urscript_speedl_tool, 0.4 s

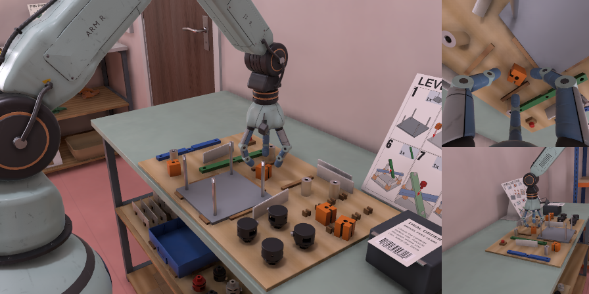R 96 451 892, 1 100 0, -78 1 62, 59, tips 0 -37 147, 32 19 147, -32 19 147. Base. Camera 517, -1 42 91, 100 3 0

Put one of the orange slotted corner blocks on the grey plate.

speedl(in_tool([0.002, 0.003, 0.017, 0.00, 0.00, 0.00]), a=5)
rq_move(165)
set_thumb([0.000, 0.013, 0.001])
set_index([-0.011, -0.008, 0.000])
set_middle([0.011, -0.005, 0.000])
set_base([0.000, 0.000, 0.000])
